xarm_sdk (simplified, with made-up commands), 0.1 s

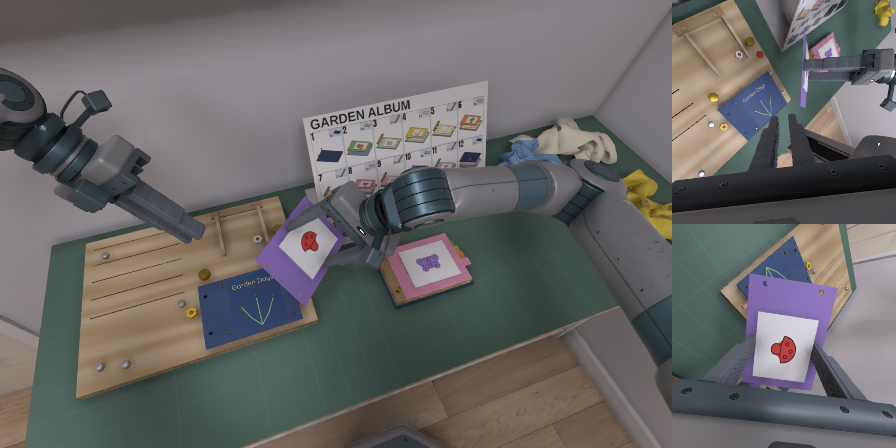R 572 67 950, 37 53 -76, 59 50 63, 89. L 585 254 1058, -24 -52 -82, -34 -75 57, 16. Base. Camera 223 143 1522, 54 -19 -82, -32 -95 1
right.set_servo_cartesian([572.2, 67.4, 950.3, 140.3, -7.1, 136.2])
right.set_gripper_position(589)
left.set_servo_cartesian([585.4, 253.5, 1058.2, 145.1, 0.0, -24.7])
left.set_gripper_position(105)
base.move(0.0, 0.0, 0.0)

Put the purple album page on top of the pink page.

right.set_servo_cartesian([558.4, -8.4, 929.1, 152.4, -8.4, 122.5])
right.set_gripper_position(463)
left.set_servo_cartesian([585.6, 253.8, 1058.0, 145.1, 0.0, -24.7])
